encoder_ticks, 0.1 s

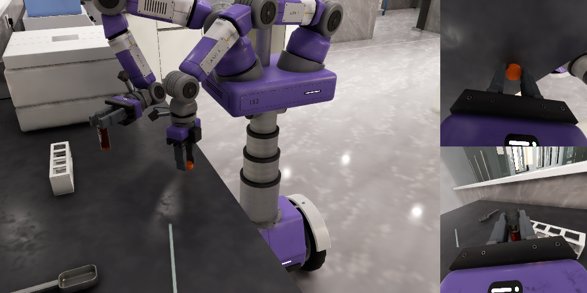R joints 111 50 14 135 125 99 -22, 130 -572 163, 63 -78 0, -78 -63 -1, 26. L joints -69 92 -5 54 -3 53 108, 233 -366 44, 0 0 -100, -61 79 0, 33. Torso joints 286. Camera 1088 -599 588, -81 32 -49, 37 93 -1
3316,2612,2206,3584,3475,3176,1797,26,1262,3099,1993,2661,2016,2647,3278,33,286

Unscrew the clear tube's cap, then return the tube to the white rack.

3341,2612,2253,3565,3584,3173,1809,0,1265,3128,1996,2647,2006,2629,3251,0,286
